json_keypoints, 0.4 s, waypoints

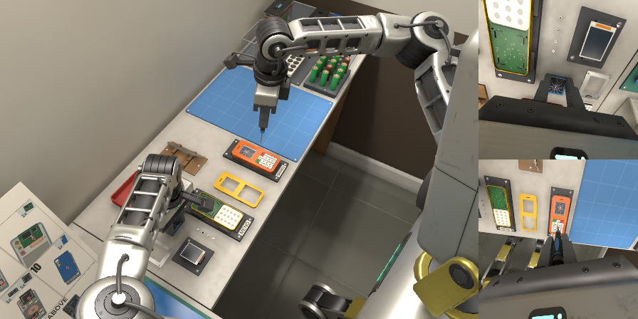R 480 -179 167, 0 0 -100, 53 -85 0, 16. L 505 98 14, 0 -1 -100, -18 98 -1, 29. Base. Camera 160 307 759, 38 -48 -79, -76 -65 3
{"right": {"points": [480.0, -178.9, 286.7, 470.7, -163.5, 166.8, 489.6, -193.9, 166.7]}, "left": {"points": [505.2, 98.9, 134.3, 500.9, 122.3, 14.2, 509.6, 74.2, 14.4]}, "base": [0.0, 0.0, 0.000]}

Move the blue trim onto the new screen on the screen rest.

{"right": {"points": [480.1, -179.0, 286.8, 474.9, -170.2, 166.8, 485.5, -187.2, 166.8]}, "left": {"points": [497.5, 97.3, 133.3, 492.1, 120.5, 13.2, 500.8, 72.5, 13.4]}, "base": [0.1, 0.2, 0.000]}
